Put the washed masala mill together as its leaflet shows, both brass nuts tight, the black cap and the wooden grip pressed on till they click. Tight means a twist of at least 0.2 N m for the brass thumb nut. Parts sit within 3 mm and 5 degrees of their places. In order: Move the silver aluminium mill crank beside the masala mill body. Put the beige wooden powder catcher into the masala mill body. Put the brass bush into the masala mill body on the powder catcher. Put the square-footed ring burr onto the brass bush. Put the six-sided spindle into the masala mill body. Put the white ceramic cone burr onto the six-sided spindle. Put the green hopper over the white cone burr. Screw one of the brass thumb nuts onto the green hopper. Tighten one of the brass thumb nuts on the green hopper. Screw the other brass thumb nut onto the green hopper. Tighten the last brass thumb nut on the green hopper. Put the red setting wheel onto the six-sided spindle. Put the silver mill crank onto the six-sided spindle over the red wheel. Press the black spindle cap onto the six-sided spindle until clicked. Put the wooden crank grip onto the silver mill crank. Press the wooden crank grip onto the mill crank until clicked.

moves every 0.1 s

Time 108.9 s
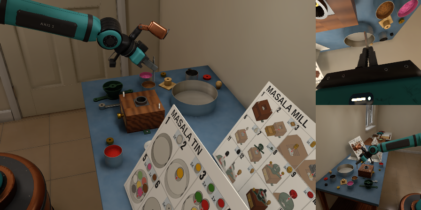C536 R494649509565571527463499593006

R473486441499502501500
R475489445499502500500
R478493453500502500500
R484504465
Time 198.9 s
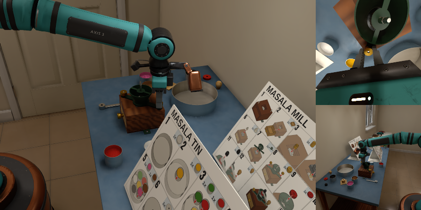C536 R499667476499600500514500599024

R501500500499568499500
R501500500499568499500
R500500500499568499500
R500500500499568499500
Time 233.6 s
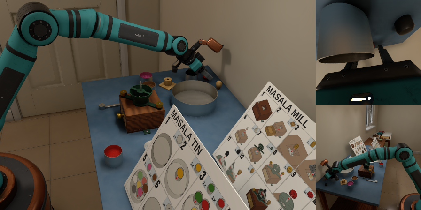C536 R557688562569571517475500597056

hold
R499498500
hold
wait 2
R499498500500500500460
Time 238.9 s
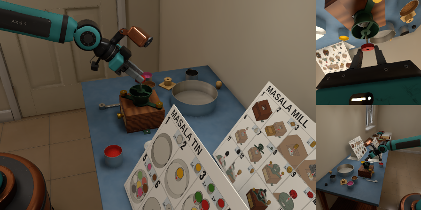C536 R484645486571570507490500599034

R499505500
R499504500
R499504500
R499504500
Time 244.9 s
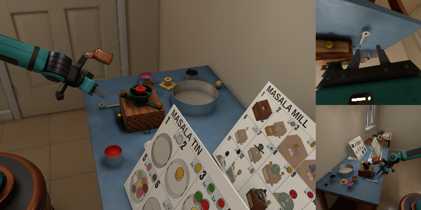C536 R443673502545575548427500569045

R502529503
R503533503500501500500
R502530503
R501525502
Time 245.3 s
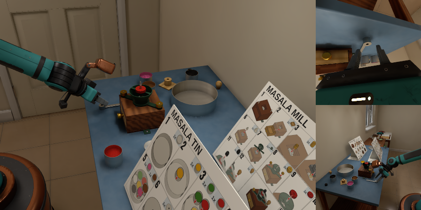C536 R444684503545575548428500569045

R501515501
hold
hold
hold
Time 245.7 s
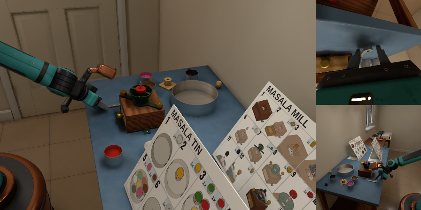C536 R444688503546575547428500569045

R499499500500500500460
R499499500500500500460
R499499500500500500463
hold
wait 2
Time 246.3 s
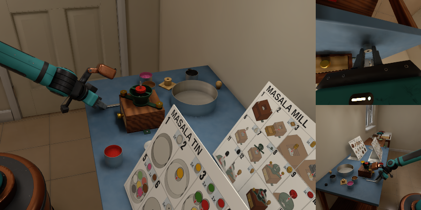C536 R444688504546575547428500569021

R499487499
R499474500500501500500
R501458503501505499500
R504451507502509498500
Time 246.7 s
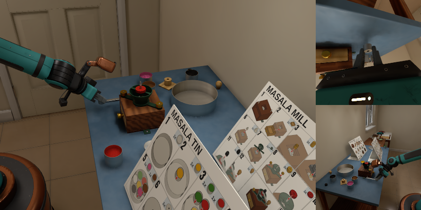C536 R444679504547575546430500572021

R508450509502513497500
R509454508502515497500
R510460505502516497500
R510465501502516497500
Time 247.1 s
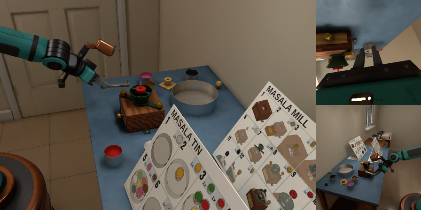C536 R448663506557573538444500583021

R510469498502516497500
R509472496501515497500
R509474495501515498500
R510475494501515498500
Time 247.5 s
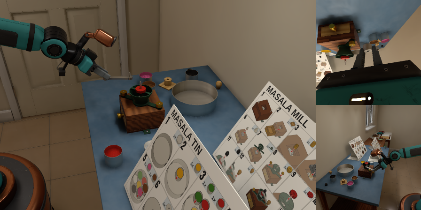C536 R451654505565570528461500592021

R511477492501516499500
R512477491500516499500
R513477489500518500500
R515477488500519500500
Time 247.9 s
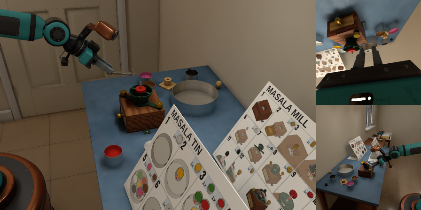C536 R456646502570570515480499598021

R519478486500522500500
R522479484500523500500
R526482482500525500500
R528485481500526501500
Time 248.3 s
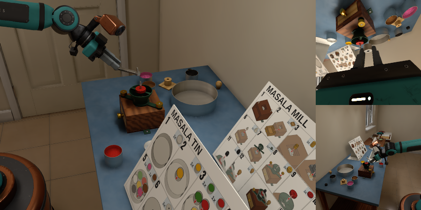C536 R464639496571570495508499600021

R531489480500527502500
R532492480500527503500
R532494480501526504500
R531496481501525504500
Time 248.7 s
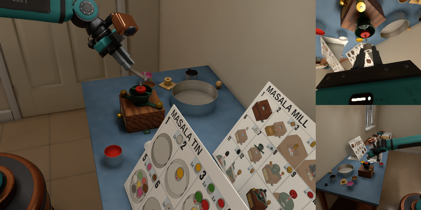C536 R476636490563573474540499592021

R527500483501522503500
R522505485501519502500
R514512490500513501500
R508517494500508501500
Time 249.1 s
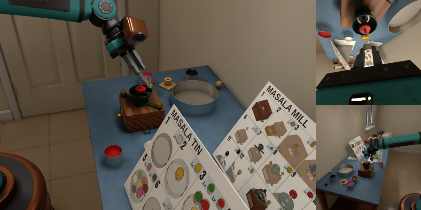C536 R483639485554575462558499581021

R503514498
hold
hold
hold
hold
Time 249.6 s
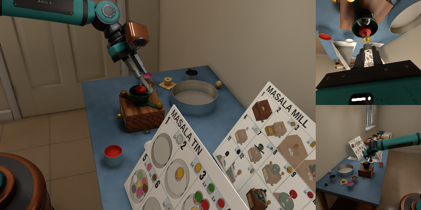C536 R484642485553575461560500580021

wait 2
R499500500500502500500
R499502499500506500500
R499504500500507500500
R499505500
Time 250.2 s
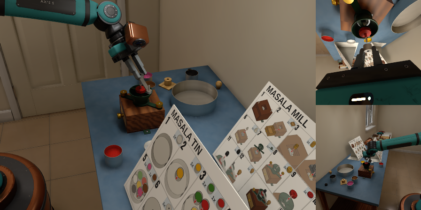C536 R484643485550576458564500576021

R499505500
R499505499
R499505499500500501500
R499505499
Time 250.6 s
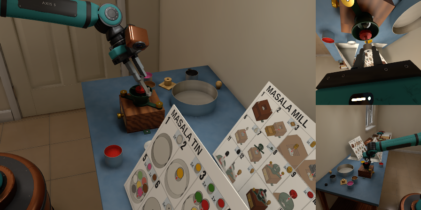C536 R484646485549576458565500576021

R499505500
R499505500
R499505500
R499505500
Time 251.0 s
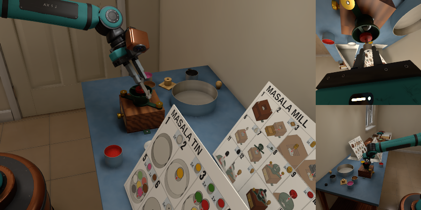C536 R484648485549576458565500576021

R499504500
R499503500
R499503499
R499504499
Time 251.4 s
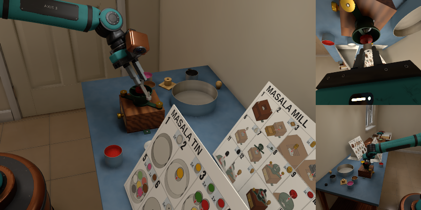C536 R484650485549576458565500576021

R499504499
R499504500
R499504500
R499504500
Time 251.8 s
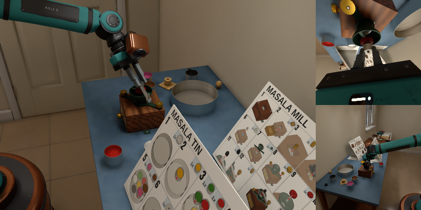C536 R484652484549576458565500576021

R499504500
R499503500
R499502500
hold
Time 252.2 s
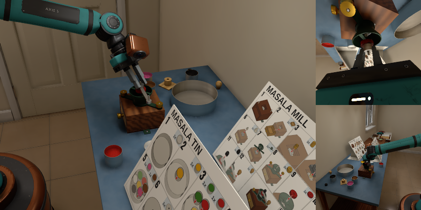C536 R484653484549576457565500576021

hold
hold
R499500500500500500513
hold
hold
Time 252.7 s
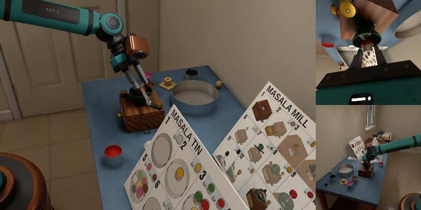C536 R484653485549576457565500576034

hold
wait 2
R499488499500500500506
R500478500
R502470503500499499500
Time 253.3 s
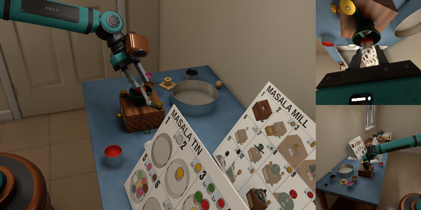C536 R484650484549576457565501576040

R505471510500497499500
R512478522500493499500
R519487535499489499500
R526498547499486499500
